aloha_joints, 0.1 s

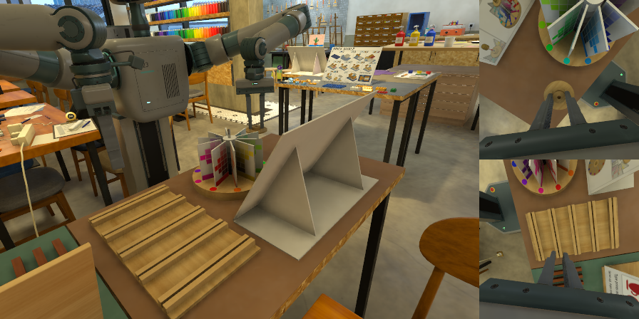R joints 128 60 -120 115 -73 85 -21, 515 -358 190, 0 0 -100, 95 -32 0, 18. L joints 113 40 -110 131 -80 75 41, 451 170 114, 0 0 -100, -72 -70 0, 30. Torso joints 617. Base. Camera 1090 -546 431, -65 63 -43, 71 70 -6
[1.968, 0.704, -1.926, 2.288, -1.403, 1.310, 0.711, 0.24, 2.233, 1.042, -2.101, 2.015, -1.267, 1.489, -0.368, 0.14, 0.617, 0.000, 0.000, 0.000]

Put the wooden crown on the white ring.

[2.058, 0.535, -1.829, 2.121, -1.209, 1.366, 0.694, 0.00, 2.232, 1.042, -2.102, 2.015, -1.267, 1.488, -0.368, 0.14, 0.617, 0.000, 0.000, 0.000]
